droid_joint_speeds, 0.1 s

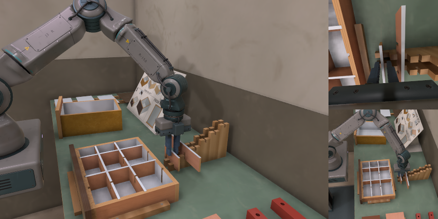R joints -18 52 -45 101 48 48 40, 567 -122 903, 0 1 -100, 100 0 0, 16. Torso joints 576. Base. Camera 221 -760 1297, 42 85 -32, 90 -44 1

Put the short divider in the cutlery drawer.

[-0.01, 0.01, 0.01, 0.00, 0.01, -0.01, 0.01, 0.85, 0.000, 0.000, 0.000, 0.00]
